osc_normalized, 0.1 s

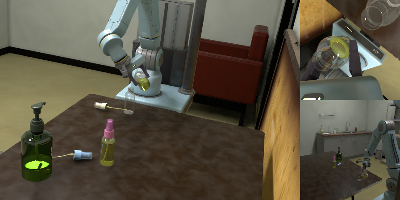R 353 37 115, -29 53 -79, 46 -65 -61, 46. Base. Camera 1699 445 588, -90 -23 -36, -29 95 11

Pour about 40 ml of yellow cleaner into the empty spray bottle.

[0.011, 0.000, -0.008, 0.019, 0.076, -0.004, -0.22, 0.000, 0.000, 0.000]
